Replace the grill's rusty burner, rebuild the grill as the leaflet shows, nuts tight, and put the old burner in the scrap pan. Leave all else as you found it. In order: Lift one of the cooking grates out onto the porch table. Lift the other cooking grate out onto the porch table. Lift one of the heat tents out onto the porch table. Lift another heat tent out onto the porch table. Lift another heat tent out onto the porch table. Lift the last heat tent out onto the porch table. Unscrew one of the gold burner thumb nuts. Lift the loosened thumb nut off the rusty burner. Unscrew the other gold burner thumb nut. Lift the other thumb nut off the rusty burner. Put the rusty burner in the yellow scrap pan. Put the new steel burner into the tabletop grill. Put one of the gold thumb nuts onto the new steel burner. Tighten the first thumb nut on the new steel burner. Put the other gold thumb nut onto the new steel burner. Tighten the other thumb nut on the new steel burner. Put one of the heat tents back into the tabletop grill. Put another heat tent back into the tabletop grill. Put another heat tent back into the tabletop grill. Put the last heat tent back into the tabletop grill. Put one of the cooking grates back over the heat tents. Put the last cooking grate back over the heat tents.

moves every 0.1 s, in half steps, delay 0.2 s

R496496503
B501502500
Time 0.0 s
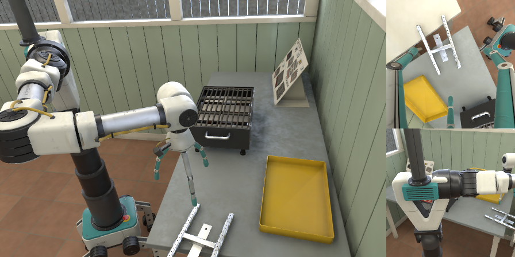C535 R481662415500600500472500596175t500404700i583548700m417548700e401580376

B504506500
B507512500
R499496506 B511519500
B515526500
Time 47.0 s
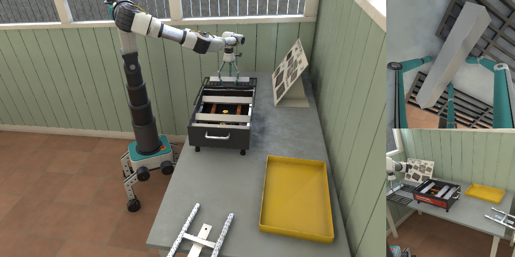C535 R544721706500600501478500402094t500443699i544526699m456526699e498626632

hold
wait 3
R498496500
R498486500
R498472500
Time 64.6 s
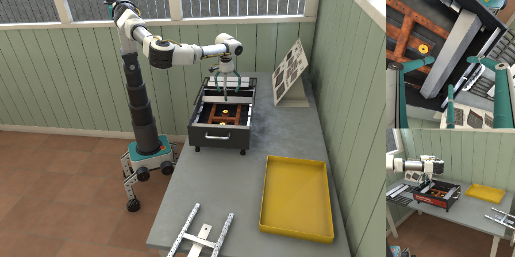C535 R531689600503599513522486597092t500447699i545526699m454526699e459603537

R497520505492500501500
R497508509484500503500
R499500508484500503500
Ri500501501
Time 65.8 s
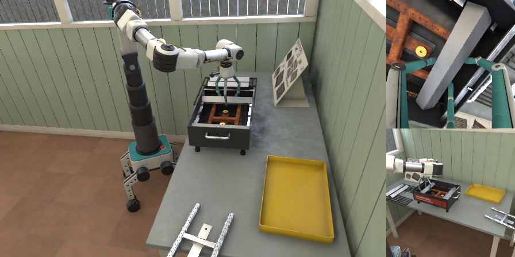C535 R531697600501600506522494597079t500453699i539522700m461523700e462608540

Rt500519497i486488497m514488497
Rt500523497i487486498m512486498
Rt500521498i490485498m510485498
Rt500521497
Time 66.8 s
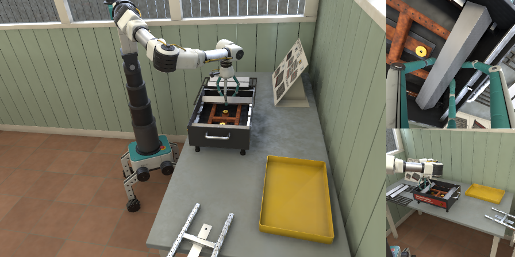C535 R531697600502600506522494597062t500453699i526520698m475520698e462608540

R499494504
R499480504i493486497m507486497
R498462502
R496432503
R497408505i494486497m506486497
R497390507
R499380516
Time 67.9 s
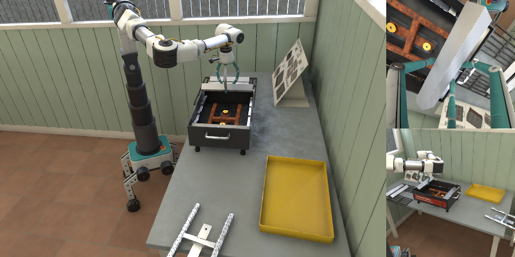C535 R531676603502600506522494597062t500453699i526520698m474520698e463603540

R512482672
R511490679
R510494681e593540626
R510496681e586532631
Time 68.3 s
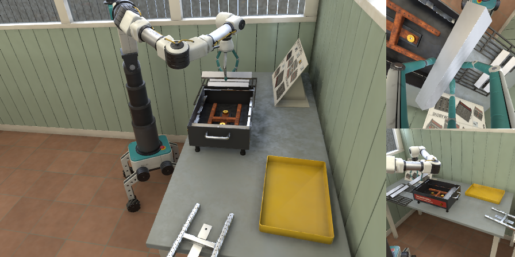C535 R533669623501600506522494597062t500453699i525521698m475521698e476610551

R511504679
R510516671
R508546647
R505578617
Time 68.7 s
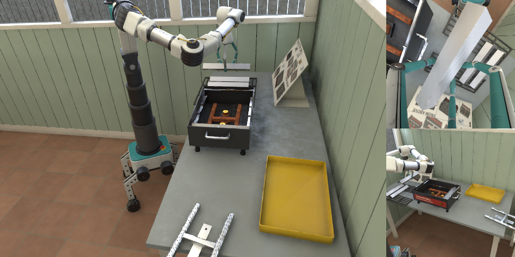C535 R535670651501600506522494597062t500453699i525521698m475521698e490616572

R501618577
R499646543
R497654519
R497648507
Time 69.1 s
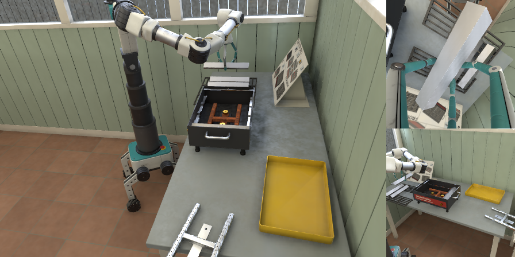C535 R537680671501600505522494597062t500454699i525521698m475521698e496622589

R496622503
R496594503
R496558501
hold
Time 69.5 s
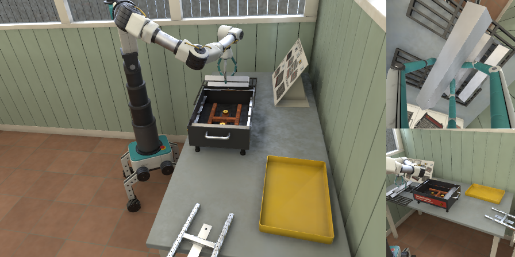C535 R537703673501600506522494597062t500453699i525521698m475521698e492631592

hold
hold
hold
hold
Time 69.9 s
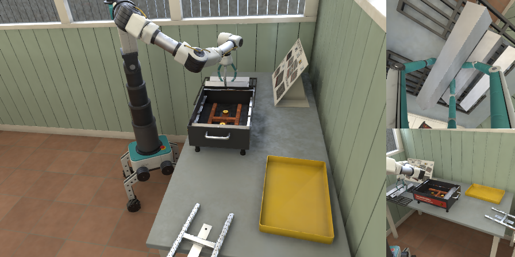C535 R537711673501600506522494597062t500453699i525521698m475521698e491633592

R498514500
R498532498
R498546498
R498546500
R496540501
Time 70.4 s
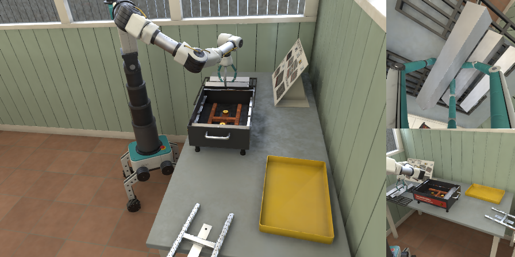C535 R537713673501600506522494597062t500454699i525521698m475521698e490634592

R496532501
R496520501
R498510500i491489497m509489497
Rt500514499i498493499m503493499
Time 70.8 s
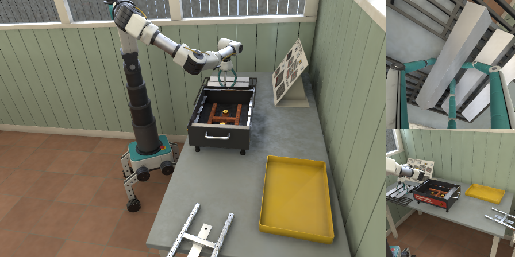C535 R537720673501600506522494597062t500453699i525521698m475521698e489637593

Rt500503500i510500501m490500501
Rt500495501i519505502m481505502
Rt500494500i520505501m480505501
Rt500494500i514504500m485504500
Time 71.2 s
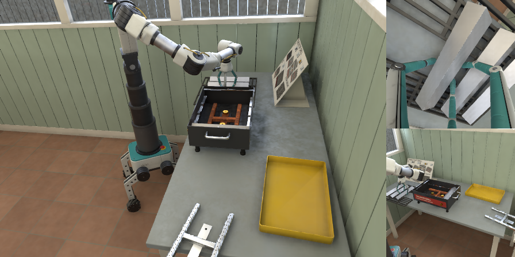C535 R537722673501600506522494597064t500453699i527522698m474522698e489637593

Rt500498500i504501500m496501500
Ri499500500
Rt500501500m502499500
hold
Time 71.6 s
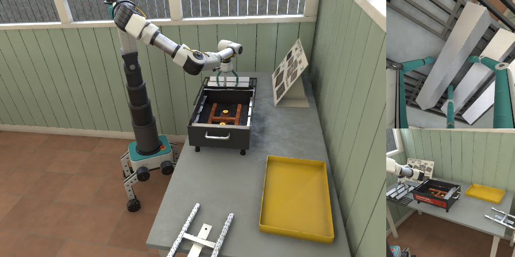C535 R537721673502600506522494597094t500447699i547527699m453527699e489637594

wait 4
R498496500
R498486500
R498472500
R498448502
R498424502
R498390500500494500500
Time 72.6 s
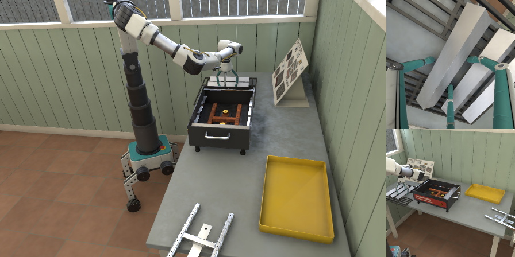C535 R537720673502600506522494597092t500447699i545527699m454526699e489637593

R497362496498486500500
R496338489498470498500
R494326477496454499500
R490330455494434499500
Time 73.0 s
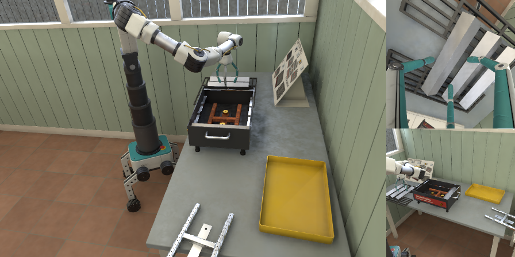C535 R537706673502600506519494598092t500447699i545527699m454526699e491632591

R486346431494416499500
R483384404492406499500
R478424378492400499500
R476458352492394499500
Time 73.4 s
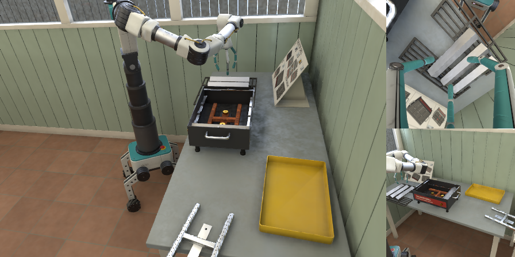C535 R536681667502600504490496599092t500447699i545527699m454526699e495620585

R473480336492388501500
R471490326492384503500
R470496322492382503500
R470498320493382505500
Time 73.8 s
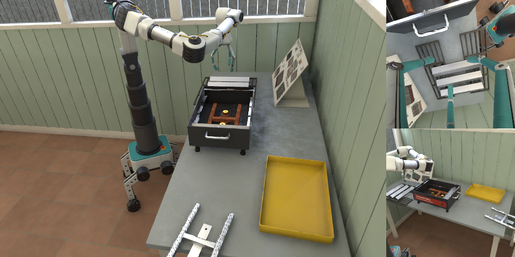C535 R533671646501600501439500579092t500447699i545527699m454526699e490612568

R470498320493382505500
R470496320493380507500
R470496322493380507500
R470496320494380509500
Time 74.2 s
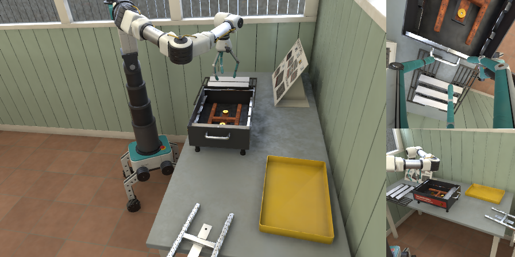C535 R529671618500600497404500528092t500447699i545527699m454526699e476604549

R472496320494380509500
R472496320494380511500
R472496320494382511500
R470496320494386513500
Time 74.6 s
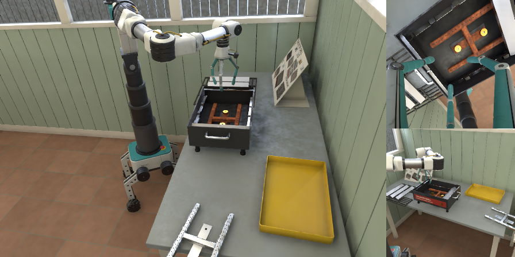C535 R525671590498600493406496466092t500447699i545527699m454526699e459594536

R470496320496392513500
R470498320496406511500
R471500324497424509500e429452480
R474510342497446507500
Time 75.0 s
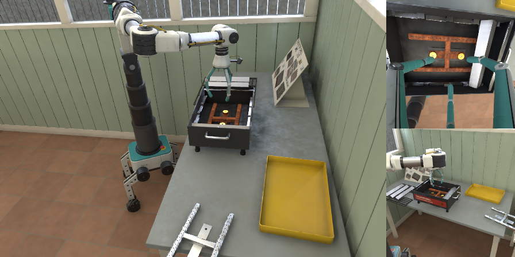C535 R522671565497599490437490423092t500447699i545527699m454526699e445584529

R478522366499466504500
R484536407498482502500
R491544447
R494534477
